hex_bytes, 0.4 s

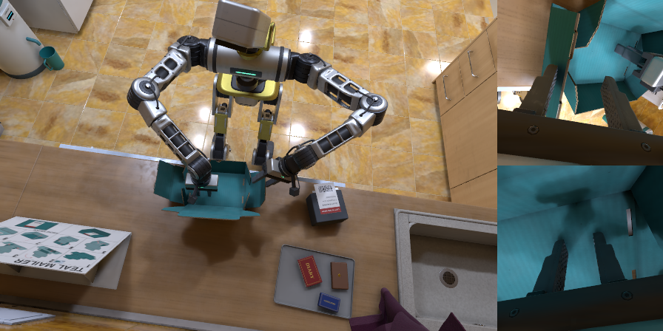R -111 1104 326, -1 99 -11, -100 0 5, 30. L 99 996 338, -56 82 -11, -83 -55 4, 50. Base. Camera 1120, 5 93 37, 100 -5 0

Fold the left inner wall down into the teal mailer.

800800800800800800B967D6B0190366E8F27B38B3800800800
